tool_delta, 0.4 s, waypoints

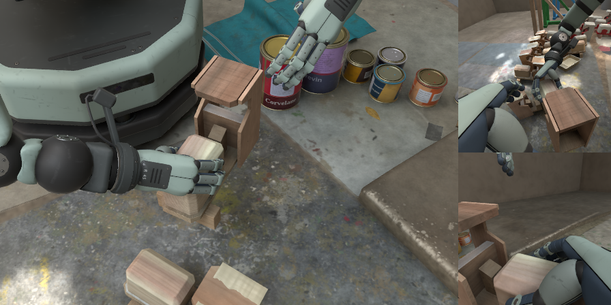R -41 522 444, 37 61 70, 90 -4 -44, 54, tips 13 4 105, 17 71 106, 2 71 105, -11 70 102. L 77 384 541, -52 80 30, 32 -14 94, 81, tips 13 31 89, 18 -110 89, 3 -111 91, -11 -111 88. Camera 769, 1 75 66, 100 -1 0

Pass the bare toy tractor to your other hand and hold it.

R501500500500501500485t503540491i500482498m501483496r501492499 L450571476510502484500t500500500i500500500m500500500r500500500
